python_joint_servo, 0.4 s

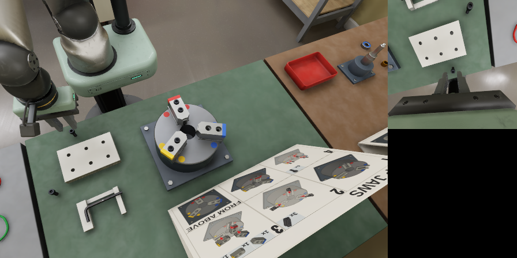R joints -14 -3 -36 135 -2 46 -9, 332 -121 71, 1 0 -100, -21 -98 -1, 22. Torso joints 430. Base. Camera 692 3 618, -36 27 -89, 45 89 9
arm.servo_j([-0.248, -0.048, -0.634, 2.357, -0.026, 0.811, -0.156])
arm.gripper.move(0.022)
torso.move(0.430)
base.move(0.000, 0.000, 0.000)

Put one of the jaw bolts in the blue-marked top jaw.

arm.servo_j([-0.237, 0.007, -0.645, 2.371, 0.010, 0.767, -0.201])
